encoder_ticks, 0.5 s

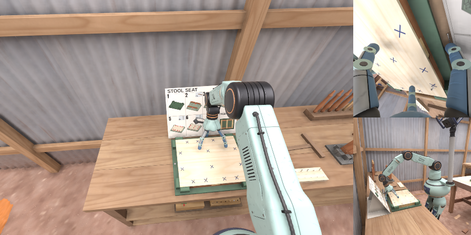R joints 2 61 71 -1 68 58, 502 -28 829, -43 0 -90, 45 -87 -21, 142, tips 0 -82 146, 72 41 146, -71 41 146. Torso joints 313. Base. Head -5 48. Camera 48 203 1564, 67 -6 -74, -9 -100 0
2076,2737,2861,2036,2825,2710,142,0,-82,146,72,41,146,-71,41,146,313,0,0,2048,1992,2595

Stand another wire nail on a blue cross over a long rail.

2033,2737,2862,2053,2824,2744,142,0,-81,147,72,41,146,-71,41,146,313,0,0,2048,1992,2595
